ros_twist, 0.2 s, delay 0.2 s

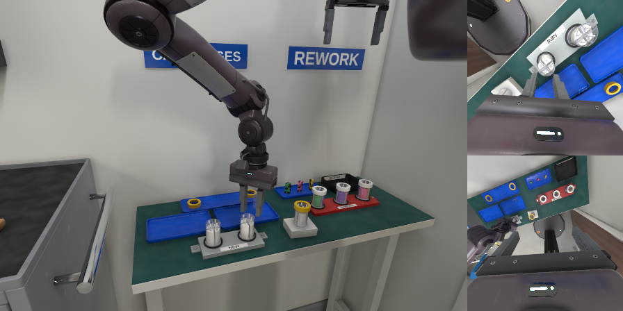R 443 30 496, 0 0 -100, 0 -100 0, 110. L 354 272 82, -4 2 -100, 53 85 0, 32. Base. Camera -216 367 439, 94 -8 -34, -8 -100 2

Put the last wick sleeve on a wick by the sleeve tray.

right_twist: {linear: {x: 0.000, y: 0.000, z: 0.000}, angular: {x: 0.00, y: 0.00, z: 0.00}}
right_gripper: {position: 0.110}
left_twist: {linear: {x: 0.027, y: -0.016, z: 0.060}, angular: {x: 0.00, y: 0.00, z: 0.00}}
left_gripper: {position: 0.032}
cmd_vel: {linear: {x: 0.000, y: 0.000}, angular: {z: 0.00}}
